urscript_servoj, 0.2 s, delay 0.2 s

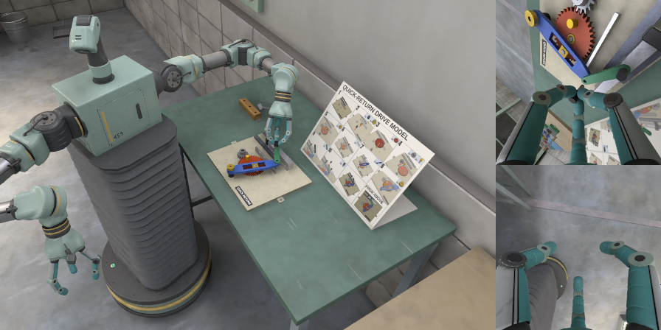R joints 83 75 -73 129 -143 117 -40, 421 -393 135, 30 -15 -94, -60 -79 -7, 75, tips 0 -46 147, 39 23 146, -39 22 146. L joints 12 85 -9 107 -94 84 121, 417 411 111, 27 -49 -83, -57 61 -55, 8, tips 0 7 145, 11 -6 146, -14 -7 146. Torso joints 368. Base. Camera 1114 -440 1057, -51 51 -70, 71 70 -1
servoj([1.4531, 1.3116, -1.2777, 2.2505, -2.5040, 2.0412, -0.6935]) # right
rq_move(121) # right
set_thumb([0.000, -0.046, 0.147]) # right
set_index([0.039, 0.023, 0.146]) # right
set_middle([-0.039, 0.022, 0.146]) # right
servoj([0.2135, 1.4790, -0.1500, 1.8617, -1.6416, 1.4615, 2.1058]) # left
rq_move(241) # left
set_thumb([0.000, 0.007, 0.145]) # left
set_index([0.011, -0.006, 0.146]) # left
set_middle([-0.014, -0.007, 0.146]) # left
set_torso([0.368])
set_base([0.000, 0.000, 0.0000])

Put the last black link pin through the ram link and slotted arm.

servoj([1.4534, 1.3120, -1.2775, 2.2517, -2.5040, 2.0417, -0.6930]) # right
rq_move(120) # right
set_index([0.040, 0.023, 0.146]) # right
set_middle([-0.039, 0.023, 0.146]) # right
servoj([0.2984, 1.3662, -0.2115, 1.8792, -1.7755, 1.4613, 2.0190]) # left
rq_move(255) # left
set_thumb([0.000, 0.006, 0.145]) # left
set_index([0.001, -0.004, 0.141]) # left
set_middle([-0.004, -0.005, 0.141]) # left
set_base([0.000, 0.000, -0.0002])
